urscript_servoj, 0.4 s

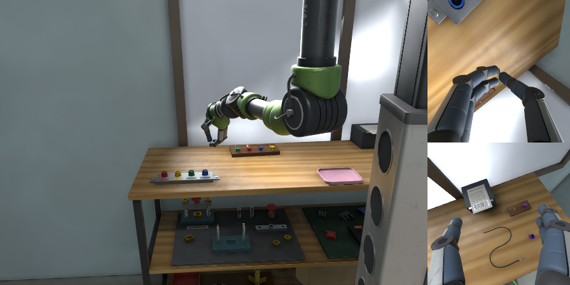R joints 2 -3 106 43 -64 70, 605 -174 203, 71 -6 -71, -9 -100 0, 126, tips 0 -75 146, 12 74 147, -12 74 147. L joints 31 -9 96 -45 -29 -117, 473 508 104, 40 29 -87, 39 81 44, 0, tips 0 8 146, 12 -9 147, -12 -6 146. Torso joints 736. Base. Camera -615 285 494, 92 18 -34, 18 -98 -3
servoj([0.0300, -0.0522, 1.8472, 0.7526, -1.1096, 1.2288]) # right
rq_move(0) # right
set_thumb([0.000, -0.075, 0.146]) # right
set_index([0.012, 0.074, 0.147]) # right
set_middle([-0.012, 0.074, 0.147]) # right
servoj([0.5424, -0.1492, 1.6728, -0.7890, -0.5076, -2.0403]) # left
rq_move(255) # left
set_thumb([0.000, 0.008, 0.146]) # left
set_index([0.012, -0.009, 0.147]) # left
set_middle([-0.012, -0.006, 0.146]) # left
set_torso([0.736])
set_base([0.000, 0.000, 0.0000])

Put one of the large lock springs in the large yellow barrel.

servoj([0.0295, -0.0521, 1.8472, 0.7518, -1.1092, 1.2294]) # right
servoj([0.7724, -0.0614, 1.6874, -0.3638, -0.7751, -2.5934]) # left
set_thumb([0.000, 0.007, 0.145]) # left
set_index([0.012, -0.007, 0.146]) # left
set_base([0.000, 0.000, 0.0002])
